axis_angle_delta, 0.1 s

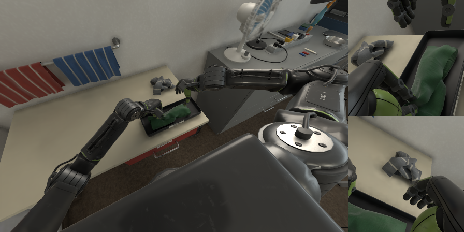R 414 -234 915, 5 18 -98, 100 -4 5, 65, tips 15 7 124, 21 87 125, 4 87 125, -13 88 122, -27 89 109. L 413 -113 840, -10 -21 -97, -74 67 -7, 0, tips 16 -33 125, 22 -47 125, 4 -47 126, -13 -47 121, -28 -49 109. Base. Head -26 57. Camera 85 -33 1348, 48 -23 -84, -44 -90 0

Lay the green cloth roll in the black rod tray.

right position: 0.0 0.0 0.0; gripper: 6.4; thumb: 0.0 -0.1 0.0; index: 0.0 0.0 0.0; middle: 0.0 0.0 0.0; ring: 0.0 0.0 0.0; little: 0.0 0.0 0.0
left position: -0.5 0.0 -0.5; thumb: 0.1 -1.7 -0.5; index: -0.2 0.9 -0.4; middle: 0.1 0.6 -0.3; ring: 0.0 0.0 0.0; little: 0.0 0.0 0.0
base: 0.0 0.0 0.0
